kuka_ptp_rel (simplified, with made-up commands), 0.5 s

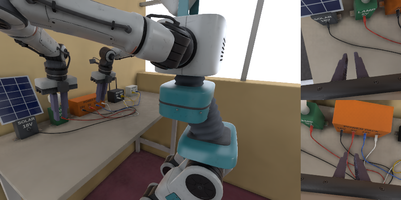R joints 96 1 -102 80 -100 77 82, 522 59 110, 32 0 -95, 0 -100 0, 21. L joints 113 56 -123 106 -89 67 47, 490 300 105, 17 0 -98, -1 -100 0, 21. Torso joints 296. Base. Camera -94 585 352, 46 -84 -30, -87 -48 2

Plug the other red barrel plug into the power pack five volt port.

R: PTP_REL {A1 0.87, A2 0.71, A3 0.49, A4 2.71, A5 0.26, A6 0.91, A7 1.76}
